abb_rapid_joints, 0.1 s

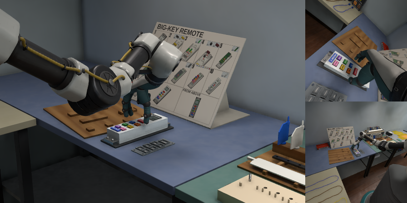R joints 40 37 61 62 -84 -60, 550 -447 62, 1 2 -100, 70 71 2, 64, tips 15 9 125, 24 89 126, 6 88 125, -10 40 65, -21 39 59. Torso joints 331. Base. Camera -866 -582 582, 95 6 -32, 6 -100 -1
MoveAbsJ [40.1,36.5,61.3,62.3,-84.5,-60.2], vmax, fine, tool0;
g_MoveTo 64.1;
Set_thumb [15.0,9.5,124.5];
Set_index [23.7,89.1,125.9];
Set_middle [6.1,88.1,125.3];
Set_ring [-9.6,40.4,65.5];
Set_little [-21.3,38.9,59.1];
Set_torso [330.9];
Set_base [0.0,0.0,0.0];

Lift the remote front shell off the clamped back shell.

MoveAbsJ [39.6,36.7,62.0,62.4,-83.8,-59.7], vmax, fine, tool0;
g_MoveTo 69.5;
Set_thumb [15.2,4.5,124.5];
Set_index [23.5,89.5,124.9];
Set_middle [6.1,88.7,125.2];
Set_ring [-9.6,40.4,66.2];
Set_little [-21.3,39.2,60.3];
Set_base [0.0,-0.1,0.0];
